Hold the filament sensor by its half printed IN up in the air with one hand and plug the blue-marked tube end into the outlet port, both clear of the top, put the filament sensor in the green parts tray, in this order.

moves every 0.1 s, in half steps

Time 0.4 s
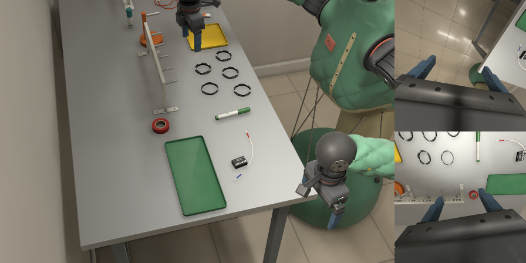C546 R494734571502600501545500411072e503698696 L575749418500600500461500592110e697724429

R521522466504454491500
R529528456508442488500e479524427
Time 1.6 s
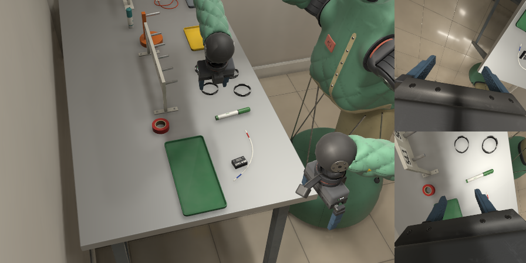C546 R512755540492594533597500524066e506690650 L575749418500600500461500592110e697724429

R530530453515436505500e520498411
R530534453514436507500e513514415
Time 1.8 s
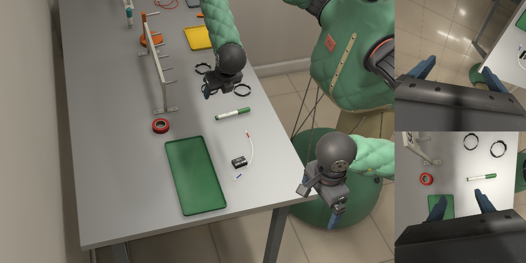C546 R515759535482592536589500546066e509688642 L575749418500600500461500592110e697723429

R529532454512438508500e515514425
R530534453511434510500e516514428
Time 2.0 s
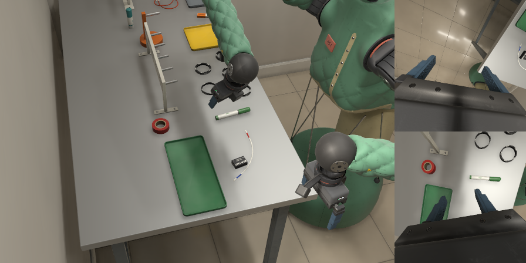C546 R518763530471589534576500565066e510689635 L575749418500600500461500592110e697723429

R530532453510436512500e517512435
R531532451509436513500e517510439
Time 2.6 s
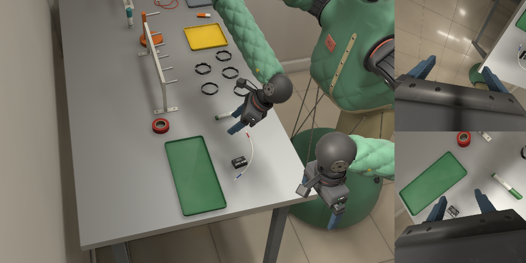C546 R527774514441580510517500599066e516689622 L575749418500600500461500592110e697723429

R530536453501436516500e494534472
R530540453498436517500
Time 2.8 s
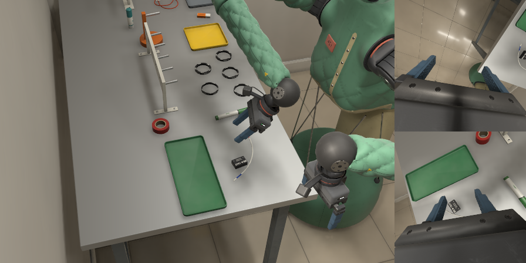C546 R530778509436577496494500600066e515691619 L575749418500600500461500592110e697723429

R530546453496436516500
R527556460496444513500
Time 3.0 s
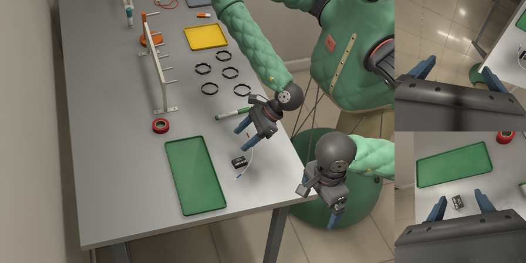C546 R533784504434573480471499596066e515694618 L575749418500600500461500592110e697723429

R521568472496460509500
R510562485496478504500
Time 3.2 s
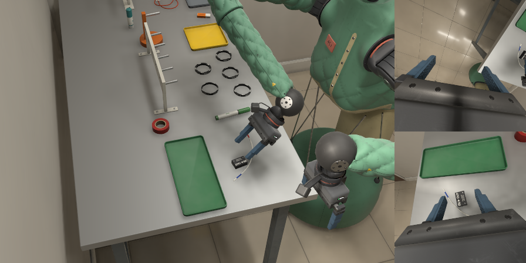C546 R535791501435571472460499592066e514697616 L575749418500600500461500592110e697723429

R504546496497490501500
R502524501
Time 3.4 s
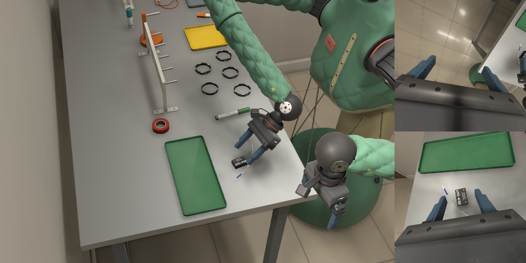C546 R535795500436571470458500591066e513701615 L575749418500600500461500592110e697723429

R501508503
hold
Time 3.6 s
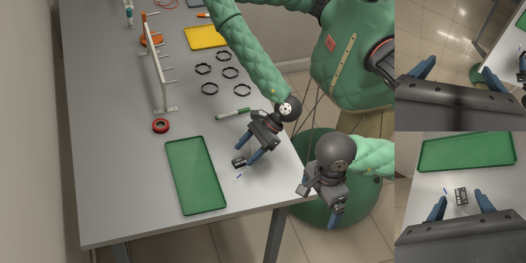C546 R535796500436571470458500591066e512701615 L575749418500600500461500592110e697723429

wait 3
R501496503
R502494505
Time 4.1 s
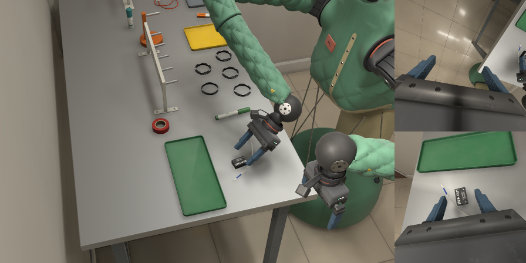C546 R535796500436571470458500591066e512702615 L575749418500600500461500592110e697723429

hold
hold
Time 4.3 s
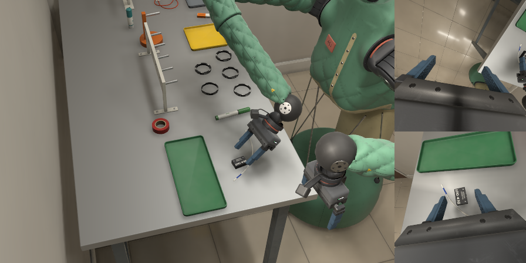C546 R535796501436571470458500591066e512701615 L575749418500600500461500592110e697723429

R501496503
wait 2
R498502499
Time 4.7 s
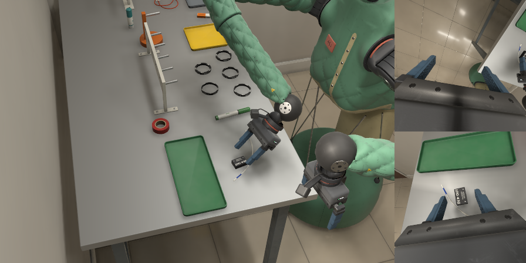C546 R535796501436571470458500591066e512701615 L575749418500600500461500592110e697723429

R497510496
R499520497e503516481
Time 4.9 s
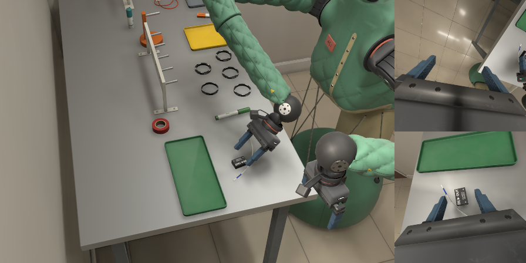C546 R535797500436571470458500591066e512702615 L575749418500600500461500592110e697723429

R502522501e503518481
R502516501
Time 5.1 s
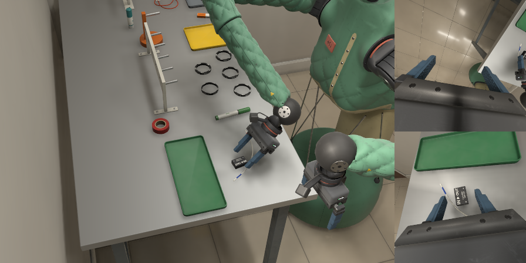C546 R534799500436571470458500591066e512703614 L575749418500600500461500592110e697723429

R501510503500500500460
R501504503500500500460
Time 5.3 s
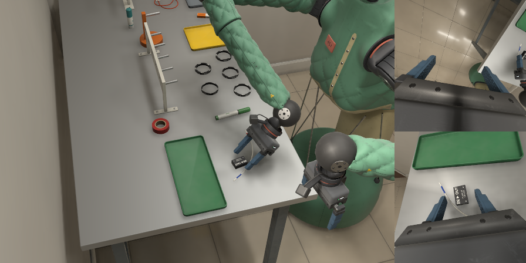C546 R534801500436571470458500591066e512704613 L575749418500600500461500592110e697723429

R501500503500500500460
R502496501500500500460
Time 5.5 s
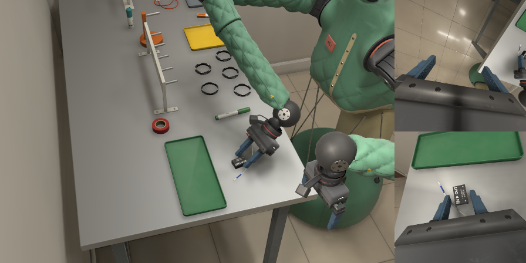C546 R534801500436571470458500591035e512704613 L575749418500600500461500592110e697723429

R502496501500500500465
hold
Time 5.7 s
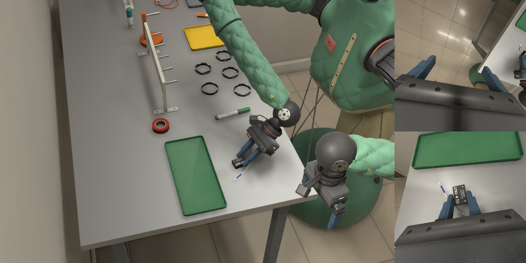C546 R535801500436571470458500591029e512704613 L575749418500600500461500592110e697723429

hold
hold
R501492503 L499498506500500500460
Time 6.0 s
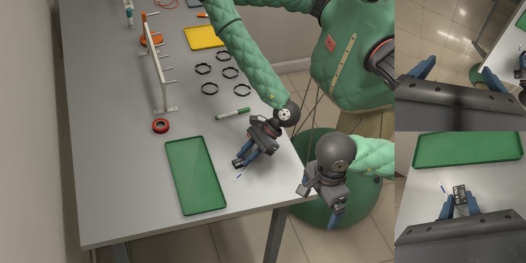C546 R535801500436571470458500591029e512704613 L575749418500600500461500592110e697723429

R501480503 L494504517500498500460
R499462506500496500500 L484512532500496500460
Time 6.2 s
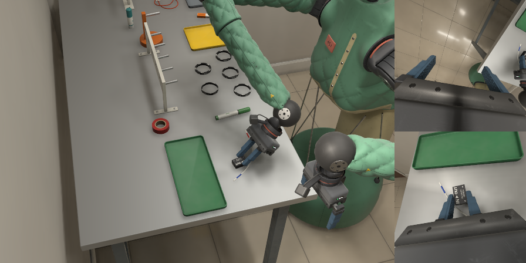C546 R535800500436571470458500591029e512703613 L574750419500600500460500592104e697723429

R491440518500484500500 L470524556500492500460
R479428532500470500500 L457534577500488500460e461478498
